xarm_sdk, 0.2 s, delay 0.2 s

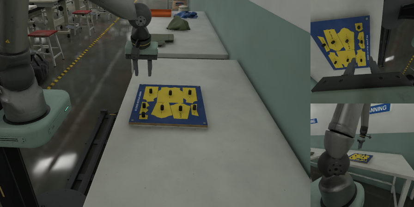R 478 97 174, 0 26 -97, -100 1 0, 38. Base. Camera 585 -787 541, -6 87 -49, 100 7 0
arm.set_servo_cartesian([478.2, 97.0, 173.6, 179.9, 15.1, -90.8])
arm.set_gripper_position(297)
base.move(0.0, 0.0, 0.0)

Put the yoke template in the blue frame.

finish()
